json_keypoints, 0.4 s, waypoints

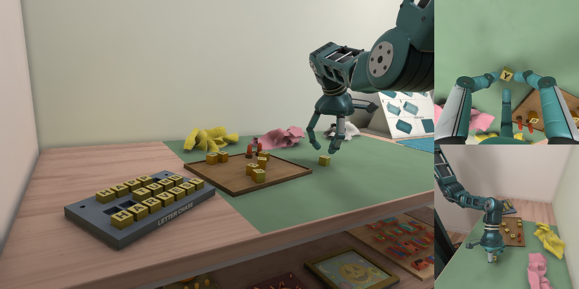R 375 -347 58, 1 -1 -100, 21 98 -1, 32, tips 0 -24 153, 21 12 152, -21 12 152. Camera 109 419 248, 64 -72 -26, -73 -68 6
{"arm": {"points": [374.6, -346.1, 177.8, 369.8, -372.3, 57.9, 380.9, -321.6, 57.6], "thumb": [0.0, -24.0, 153.0], "index": [21.1, 12.2, 152.3], "middle": [-21.1, 12.2, 152.2]}}

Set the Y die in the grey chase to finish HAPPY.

{"arm": {"points": [374.9, -345.4, 174.8, 362.0, -368.6, 54.9, 388.0, -324.2, 54.6], "thumb": [0.0, -24.7, 152.2], "index": [20.3, 12.0, 152.2], "middle": [-20.9, 12.1, 152.1]}}
